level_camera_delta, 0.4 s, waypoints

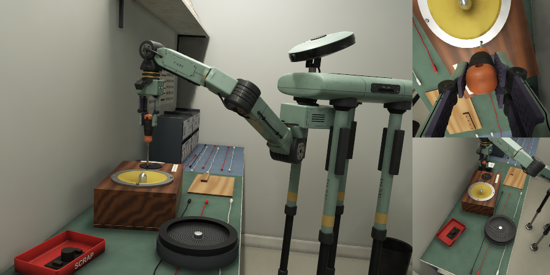R -197 145 1250, 0 100 0, -92 0 38, 31. Base. Camera 462, 1 15 99, 100 -7 0

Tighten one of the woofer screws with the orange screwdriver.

R497503500500609500469 B500500500
